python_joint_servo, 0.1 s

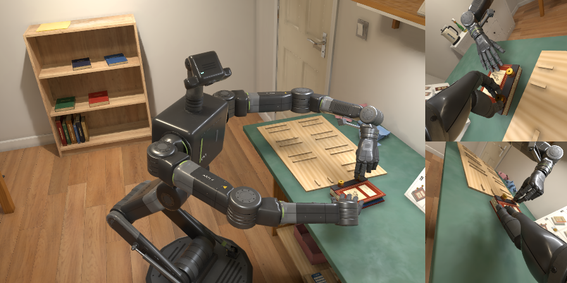R joints 91 13 -91 46 135 -64 -78, 613 14 -6, -1 23 -97, -9 97 23, 30, tips 55 104 74, 26 143 96, 5 153 102, -18 145 97, -40 123 85. L joints 95 38 -80 58 116 -77 -64, 623 222 61, 0 -1 -100, -17 99 -1, 13, tips 15 -32 124, 24 -60 125, 6 -60 125, -10 -42 56, -22 -42 51. Torso joints 180. Base. Camera 758 -1066 955, -44 74 -51, 88 48 -6
right.servo_j([1.589, 0.230, -1.584, 0.802, 2.363, -1.109, -1.366])
right.gripper.move(0.030)
right.move_thumb(0.055, 0.104, 0.074)
right.move_index(0.026, 0.143, 0.096)
right.move_middle(0.005, 0.153, 0.102)
right.move_ring(-0.018, 0.145, 0.097)
right.move_little(-0.040, 0.123, 0.085)
left.servo_j([1.665, 0.665, -1.394, 1.016, 2.027, -1.339, -1.109])
left.gripper.move(0.013)
left.move_thumb(0.015, -0.032, 0.124)
left.move_index(0.024, -0.060, 0.125)
left.move_middle(0.006, -0.060, 0.125)
left.move_ring(-0.010, -0.042, 0.056)
left.move_little(-0.022, -0.042, 0.051)
torso.move(0.180)
base.move(0.000, 0.000, 0.000)

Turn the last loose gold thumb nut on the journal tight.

right.servo_j([1.599, 0.212, -1.619, 0.792, 2.332, -1.115, -1.339])
right.gripper.move(0.014)
right.move_thumb(0.056, 0.104, 0.075)
right.move_middle(0.005, 0.130, 0.121)
left.servo_j([1.666, 0.654, -1.390, 0.997, 2.031, -1.359, -1.135])
left.gripper.move(0.008)
left.move_thumb(0.016, -0.034, 0.123)
left.move_index(0.024, -0.059, 0.125)
left.move_middle(0.006, -0.060, 0.124)
left.move_little(-0.022, -0.042, 0.050)
